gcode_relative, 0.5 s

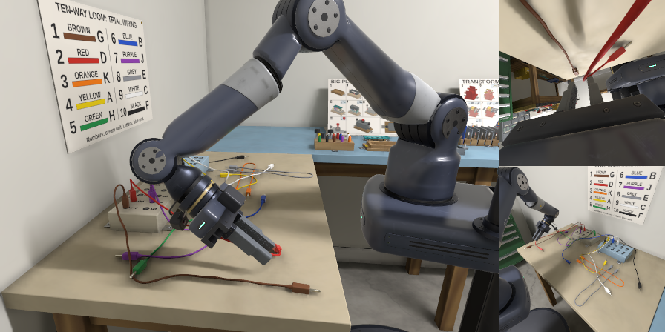R 324 354 59, -77 -12 -63, 16 -99 -1, 24. Base. Camera 193 771 349, 33 -89 -32, -94 -35 -1

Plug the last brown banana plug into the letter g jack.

G91 G1 X-11.6 Y13.1 Z-6.3 A-0.7 B0.7 C-2.4 S23.6
